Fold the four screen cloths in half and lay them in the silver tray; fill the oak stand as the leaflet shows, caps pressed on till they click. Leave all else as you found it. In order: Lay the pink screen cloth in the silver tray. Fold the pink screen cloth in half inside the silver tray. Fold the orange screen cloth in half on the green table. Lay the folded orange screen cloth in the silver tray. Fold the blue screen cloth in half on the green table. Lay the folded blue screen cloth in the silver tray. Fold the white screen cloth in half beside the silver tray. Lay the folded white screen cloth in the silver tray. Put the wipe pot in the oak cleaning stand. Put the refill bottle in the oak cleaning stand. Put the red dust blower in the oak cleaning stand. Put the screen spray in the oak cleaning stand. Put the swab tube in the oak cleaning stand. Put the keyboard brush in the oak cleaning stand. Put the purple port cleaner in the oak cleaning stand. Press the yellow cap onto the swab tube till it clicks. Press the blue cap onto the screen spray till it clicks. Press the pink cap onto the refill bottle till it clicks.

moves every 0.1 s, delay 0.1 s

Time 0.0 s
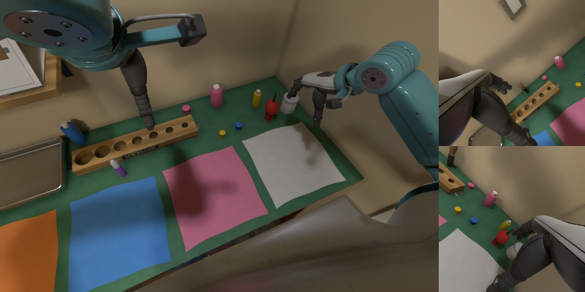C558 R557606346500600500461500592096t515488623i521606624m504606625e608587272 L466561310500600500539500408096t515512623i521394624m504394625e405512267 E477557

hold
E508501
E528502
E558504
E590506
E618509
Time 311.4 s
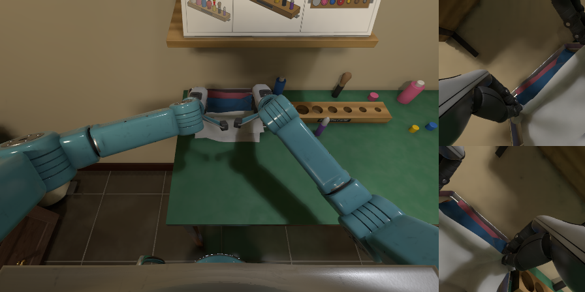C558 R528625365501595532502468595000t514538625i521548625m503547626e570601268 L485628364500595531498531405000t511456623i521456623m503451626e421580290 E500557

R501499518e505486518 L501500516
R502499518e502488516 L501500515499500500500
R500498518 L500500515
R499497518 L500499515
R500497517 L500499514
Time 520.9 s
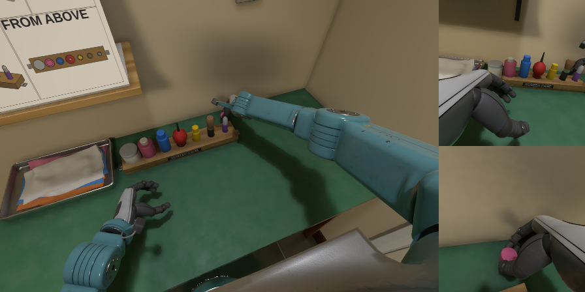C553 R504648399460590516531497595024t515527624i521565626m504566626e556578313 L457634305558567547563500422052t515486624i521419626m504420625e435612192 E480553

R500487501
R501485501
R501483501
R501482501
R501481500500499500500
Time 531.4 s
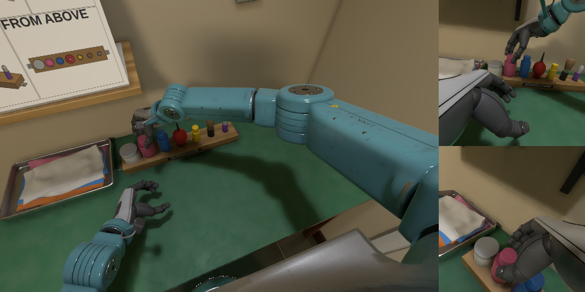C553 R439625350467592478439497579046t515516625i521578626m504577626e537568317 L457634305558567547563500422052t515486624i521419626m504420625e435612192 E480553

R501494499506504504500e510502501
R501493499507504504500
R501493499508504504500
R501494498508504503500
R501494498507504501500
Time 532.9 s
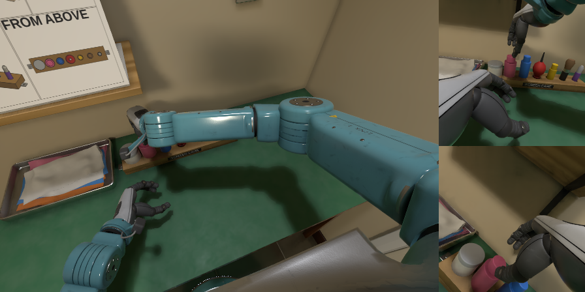C553 R440618349473594522450467580049t515515625i521579626m504579626e538573314 L457634305558567547563500422052t515486624i521419626m504420625e435612192 E480553

hold
hold
hold
Rt504502500i500505500m501501500
Rt528515498i501522497m500512501
Rt549538486i503542489m500533501
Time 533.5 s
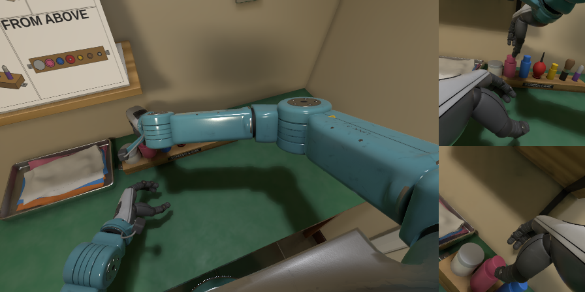C553 R440618349474594523450467580050t516515625i521580626m504579626e538573314 L457634305558567547563500422052t515486624i521419626m504420625e435612192 E480553

Rt548558469i504549479m500559486
Rt520567457i503535480m501558476
Rt493554462i502518487
Ri501509492
Rt490509496i500501499m500502498
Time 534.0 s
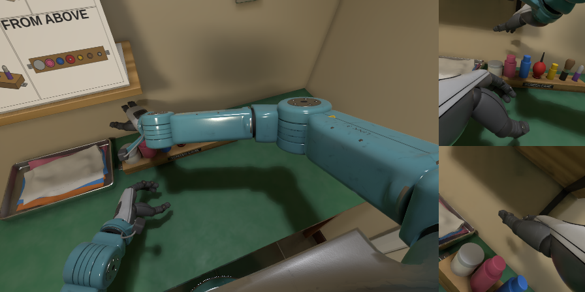C553 R440618349474594523450467580037t571591581i526636604m505649607e538573314 L457634305558567547563500422052t515486624i521419626m504420625e435612192 E480553

Rt496494506i494479516m499477515
Rt493479513i491446527m499427518
Rt483466511i492422520m501401483
Rt471457500i498433506m502424454
Rt473464493i501461497m502468456
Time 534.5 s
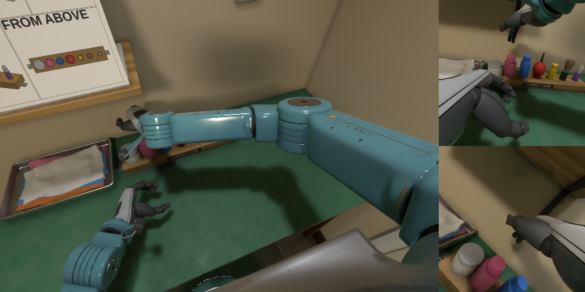C553 R440618349474594523450467580000t551582588i516588628m504576620e538573314 L457634305558567547563500422052t515486624i521419626m504420625e435612192 E480553

Rt481476495i501486497
Rt490489496i500495498m501499493
Rt496498498
Rt497499498
R500502500
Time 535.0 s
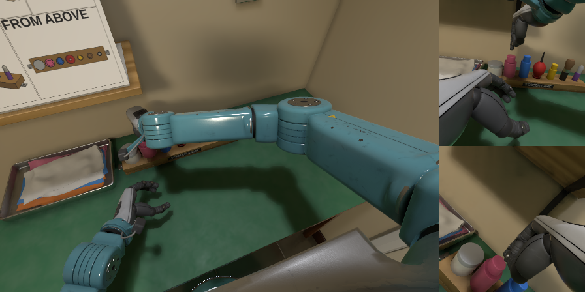C553 R440618349474594523450467580000t523545582i517548624m506544575e538573314 L457634305558567547563500422052t515486624i521419626m504420625e435612192 E480553

R500504500
R500505500
R500505500
R501506499e500499501
R501506499e500499501
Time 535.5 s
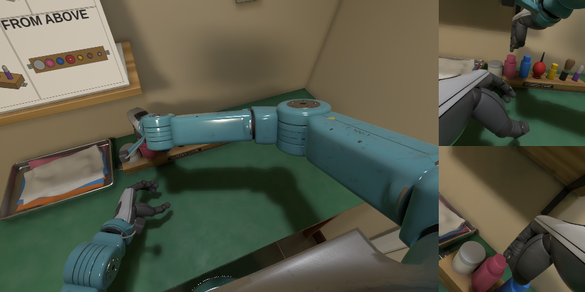C553 R440620349474594523450467580000t521545581i517548624m507543574e537574314 L457634305558567547563500422052t515486624i521419626m504420625e435612192 E480553

R500505500e500501499
R500505500
R500504500
R500504500
R500504500
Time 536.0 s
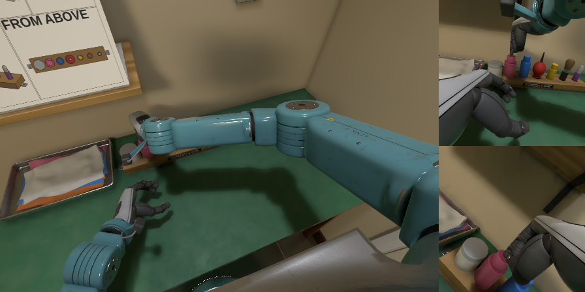C553 R440622349474594523450467580000t521545581i517548624m507543574e537574314 L457634305558567547563500422052t515486624i521419626m504420625e435612192 E480553

R500504500i499504502
R500506500
R500507500i499503501
R500508500i500501500
Ri500499500
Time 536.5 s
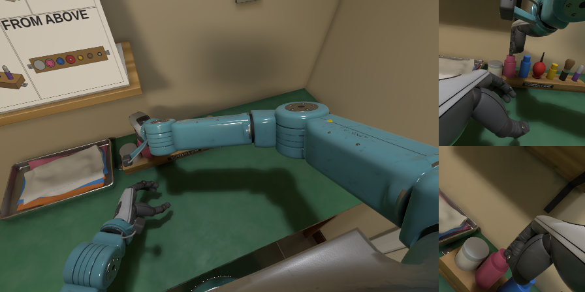C553 R440623349474594523450466580000t521545581i517550625m507543574e537575313 L457634306558567547563500422052t515486624i521419626m504420625e434612192 E480553

R501508500i500501500
Ri500501500
Ri500499500
Ri500502501
Ri500501500
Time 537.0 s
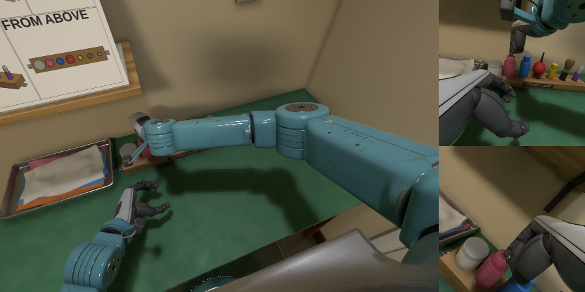C553 R440623349474594524450466580000t521545581i517549625m507543574e537575313 L457634306558567547563500422052t515486624i521419626m504420625e434612192 E480553

R500508501i501497499
Ri500498499
hold
R500507499
R500504499
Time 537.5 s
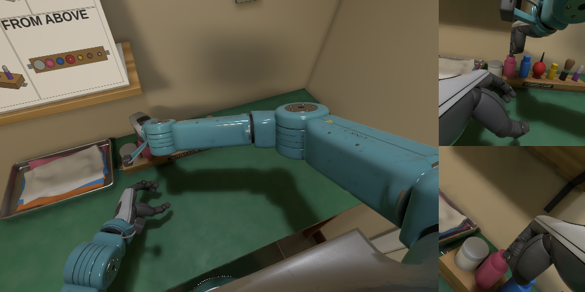C553 R440623349474594523450466580000t521544580i518546624m507543574e537575313 L457634306558567547563500422052t515486624i521419626m504420625e434612192 E480553

R500502499
R500498500
R500495500
R500492500
R500491500
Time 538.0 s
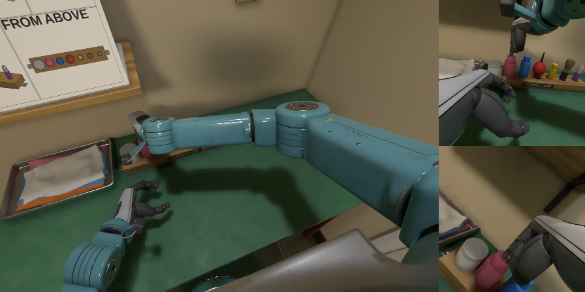C553 R440622349474594523450467580000t521544580i518545624m507543574e537574313 L457634305558567547563500422052t515486624i521419626m504420625e435612192 E480553

R500492501i500502501
R500493501
R500495500
R500497500i500501500
hold
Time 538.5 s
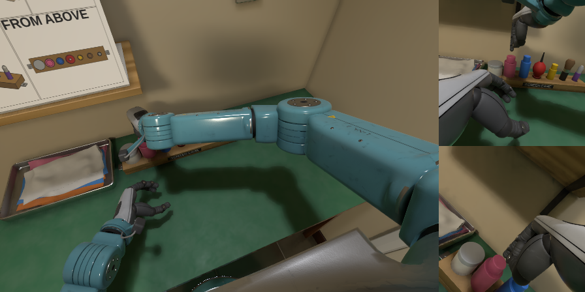C553 R440618349474594523450467580000t521544581i518547624m507543574e538573314 L457634305558567547563500422052t515486624i521419626m504420625e435612192 E480553

hold
hold
Rt500500502i499505502m500500501
Rt499499517i498519505m499501512
Rt497482538i498537505m498509532
Rt495454540i502547501m498537546
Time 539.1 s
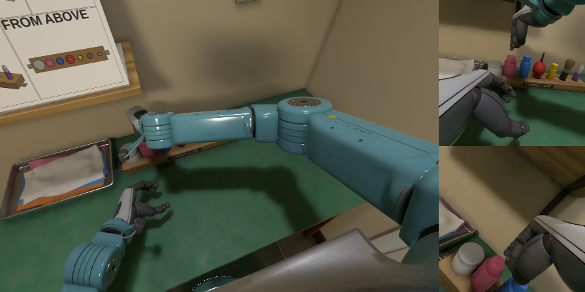C553 R440618349474594523450467580000t520544592i516558627m506543583e538573314 L457634305558567547563500422052t515486624i521419626m504420625e435612192 E480553

Rt496450524i504540496m498559536
Rt498463504i505524495m500551516
Rt499483497
Rm500510499
hold
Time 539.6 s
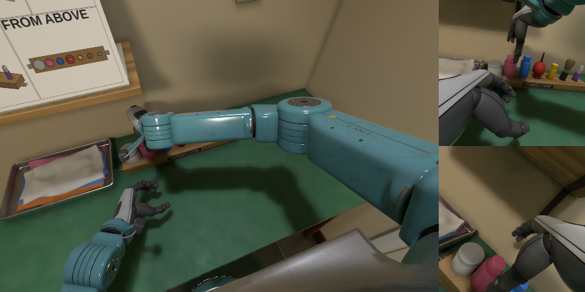C553 R440618349474594523450467580096t515490623i521605624m504604626e538573314 L457634305558567547563500422052t515486624i521419626m504420625e435612192 E480553

hold
Rt500499500
Rt500504502i500496502m500495500
R500501501498499501500
R500502502496498502500t500506501i500494501m500499500
R500503503493498502500t500505500i500494500m500496500
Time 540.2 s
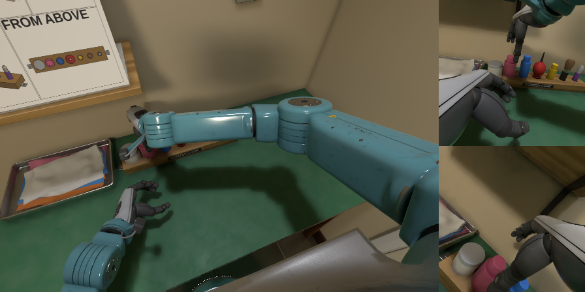C553 R440618349473594521450468580096t515492624i521602625m504602625e538573314 L457634305558567547563500422052t515486624i521419626m504420625e435612192 E480553

R499504503492498503500t500504500m500494500
R499504503491497503500t500505500i500496500m500490500
R499505502490496503500t500507500i500495500m500495500
R499505503491497503500t500505500i500495500m500495500
R500505502492498503500t500505500i500495500m500495500
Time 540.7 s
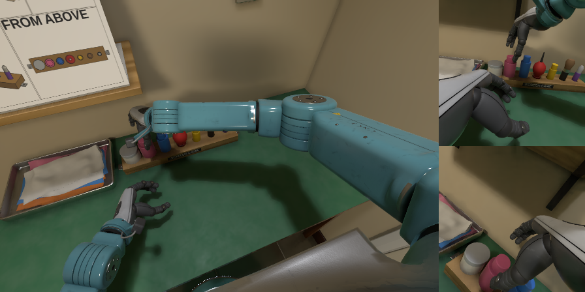C553 R439621350468595504447478582078t515501624i521593625m504594625e539572315 L457634305558567547563500422052t515486624i521419626m504420625e435612192 E480553

R500505501493498502500t500505500i500495500m500495500e501495503
R500505501494497501500i500495500m500495500
R500505501495498501500t500504500i500495500m500495500
R500506501495498501500t500504500i500495500m500495500
R500506501495498501500t500504500i500495500m500495500
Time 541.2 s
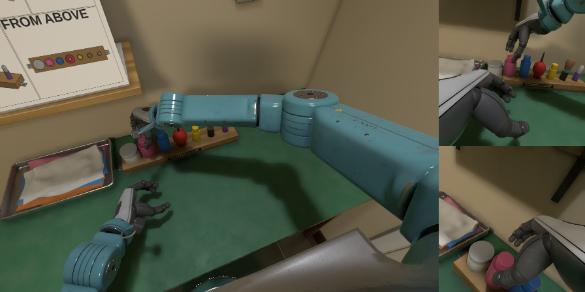C553 R439623350465593492444486582064t515507624i521585625m504586625e540570316 L457634305558567547563500422052t515486624i521419626m504420625e435612192 E480553

R500505501496498501500t500504500i500495500m500495500
R500504500497499501500t500504500i500495500m500495500
R500503500t500504500i500496500m500495500
R500502500499500500500t500504500
Rt500501500m500499500
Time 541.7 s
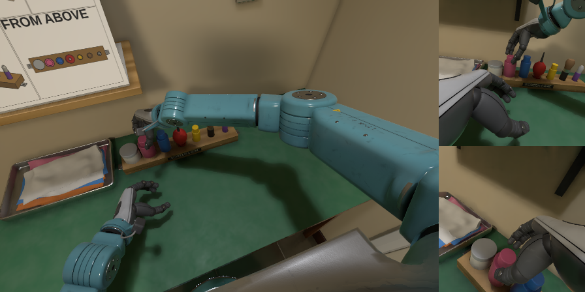C553 R439625350464592486442490581050t515513624i521578625m504578626e539570316 L457634305558567547563500422052t515486624i521419626m504420625e435612192 E480553

Rt500506499i500495499m500498499
Rt500503500i500498500m500498500
Rt500505500i500496500m500495500
Rt500504500i500496500
Rt500504500m500495500
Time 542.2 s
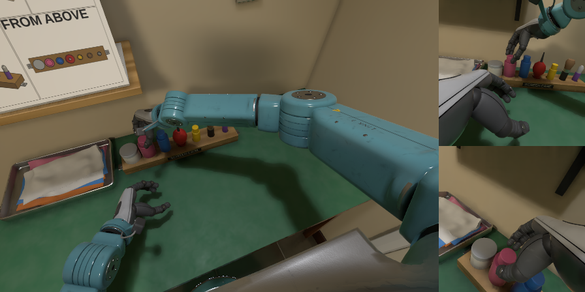C553 R439626350464592486442490581040t515519624i521574625m504574625e539570316 L457634305558567547563500422052t515486624i521419626m504420625e435612192 E480553

Rt500504500i500496500m500495500
Rt500504500i500496500m500495500
Rt500504500i500496500m500495500
Rt500504500i500496500m500495500
Rt500501500i500496500m500495500
